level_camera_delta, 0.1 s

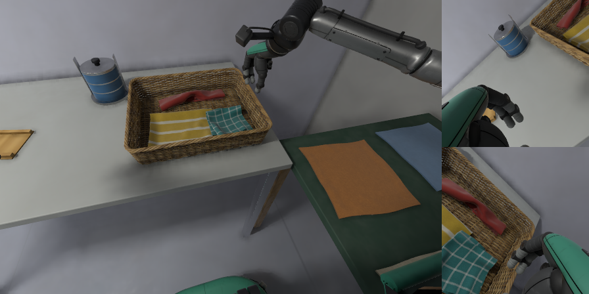R 103 306 500, 4 100 1, -34 0 94, 33, tips 15 22 124, 24 71 126, 6 71 125, -10 40 66, -21 39 59. L -415 292 196, -1 100 0, 17 0 -98, 31, tips 15 -24 124, 24 -69 125, 6 -70 125, -10 -40 66, -21 -39 59. Base. Head -15 44. Camera 493, 2 76 65, 100 -3 0

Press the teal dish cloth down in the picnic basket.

R484521518502500494500t500500500i500501500m500500500r500500500l500501500 L500500500500500500499t500500499i500499501m500500500r500500500l500500500 B500500500
